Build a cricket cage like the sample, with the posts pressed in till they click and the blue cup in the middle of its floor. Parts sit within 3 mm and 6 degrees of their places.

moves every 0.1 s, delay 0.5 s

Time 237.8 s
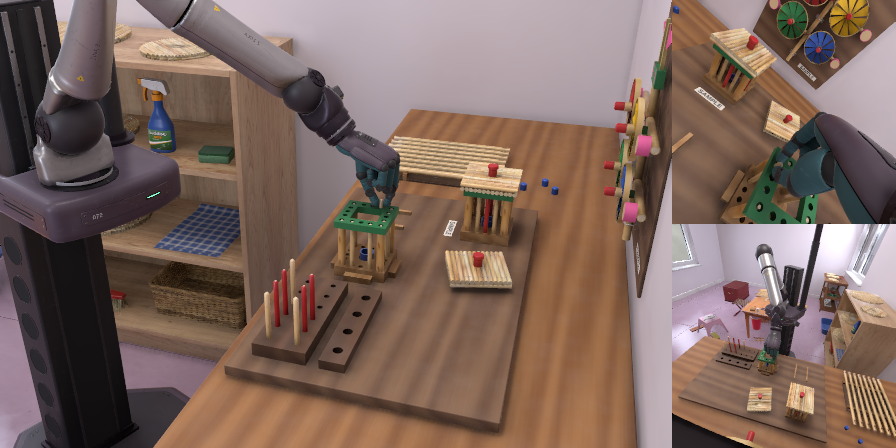C527 R520637544509600498597490478000t514537624i516558626m506544565r490542558l478541552e420535527

R498494500t501492502r500501503
R497489499t501493502m500500502r500500502l500500502
R493483494
R488480486500501499500t500501500r500500501l501500502
R478482474500503500500t499504499m500500501
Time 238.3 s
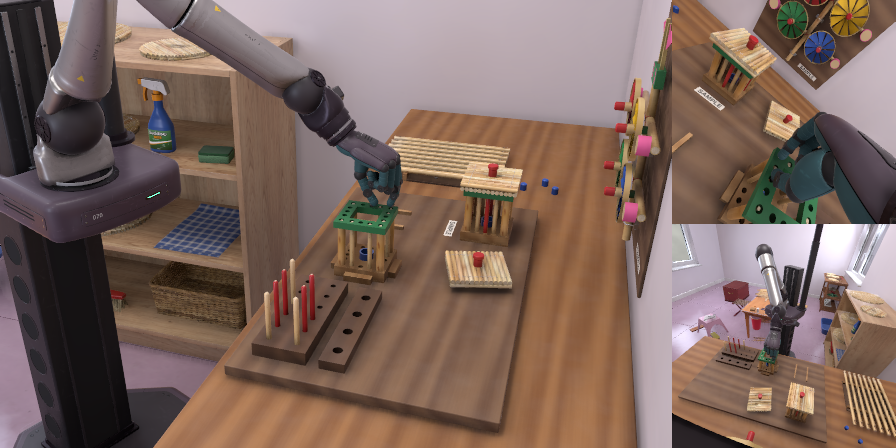C527 R520637544509600498597490478005t515533623i515563626m507543571r490540563l478540555e420535527

R468486463500504500500t499505499
R461491454500504500500l500499501
R457495450500504500500e460488497
R456498448500504500500i500499500
R455499448500505501500
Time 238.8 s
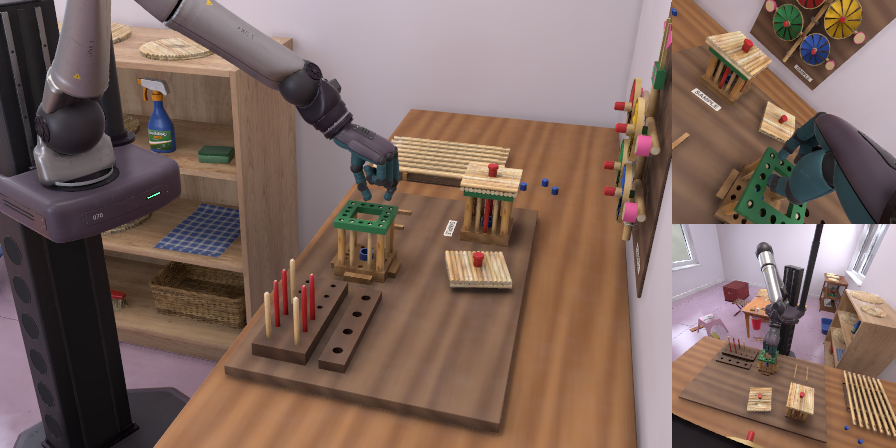C527 R518633542510600498597490477011t516527625i515563626m507543574r490540566l478540558e417533527

R455500448500505501500
R455501448500505501500
R456505448500505500500
R458509450500505500500
R466514460500504500500
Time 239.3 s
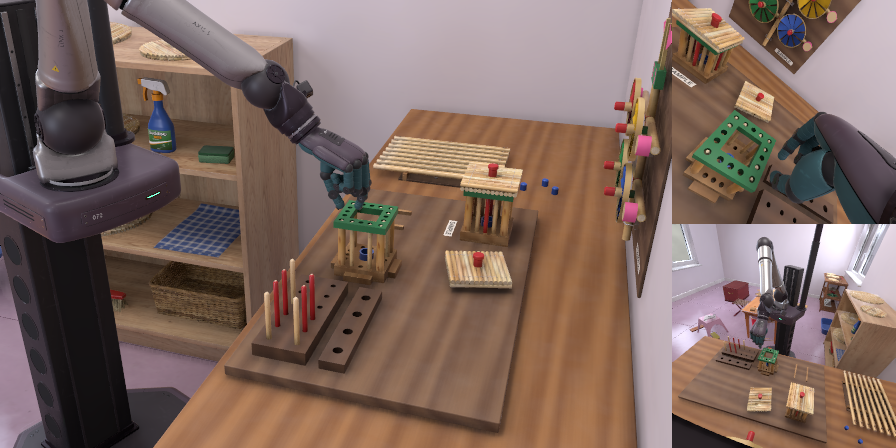C527 R504630524509600497595490472006t515531624i515562626m507543574r490540566l478539559e403528527

R475518472
R485515484
hold
hold
hold
